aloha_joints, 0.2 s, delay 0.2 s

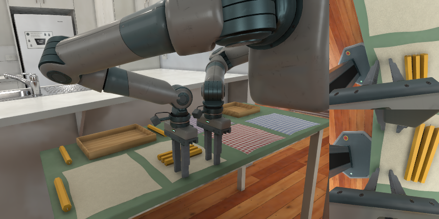R joints 76 9 -116 129 61 -77 45, 319 1 13, 0 0 -100, 99 -15 0, 34. L joints 82 31 -125 137 55 -71 17, 340 143 13, 0 0 -100, 99 -15 0, 34. Torso joints 680. Base. Camera -165 616 413, 75 -61 -25, -64 -77 -5
[1.427, 0.536, -2.178, 2.399, 0.956, -1.236, 0.288, 0.27, 1.335, 0.164, -2.030, 2.248, 1.061, -1.351, 0.778, 0.26, 0.680, 0.000, 0.000, 0.000]

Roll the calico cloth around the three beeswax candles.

[1.424, 0.537, -2.179, 2.396, 0.954, -1.234, 0.286, 0.23, 1.332, 0.163, -2.032, 2.244, 1.059, -1.349, 0.776, 0.23, 0.679, 0.000, 0.000, 0.000]
